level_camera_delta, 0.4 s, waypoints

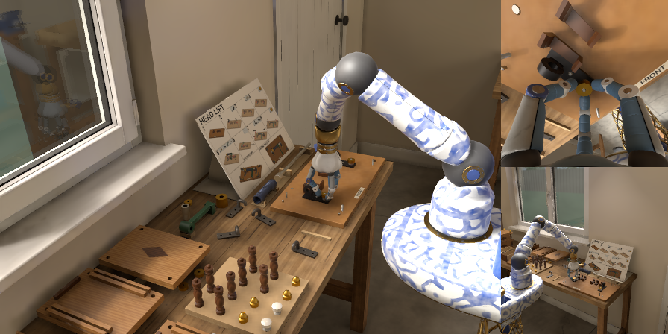R 193 847 1381, 0 100 0, 95 0 -31, 23, tips 0 -21 146, 17 11 146, -14 9 145. Base. Camera 893, -2 47 88, 100 5 0

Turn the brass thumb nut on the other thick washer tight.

R501500500500398500482t500508497i490494495m508495496 B500500500
